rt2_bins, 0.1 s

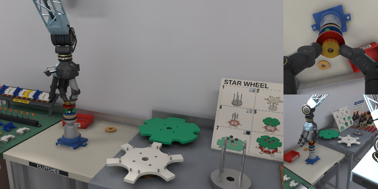R 672 39 216, 1 0 -100, 34 94 0, 29, tips 0 -28 175, 30 102 174, 0 24 177, -30 102 174. Base. Camera -260 -703 595, 88 37 -29, 39 -92 1

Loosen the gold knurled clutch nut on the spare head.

0 128 128 128 128 130 164 232 128 128 128 128 128 128 128 128 128 128 128 128 128 128 128
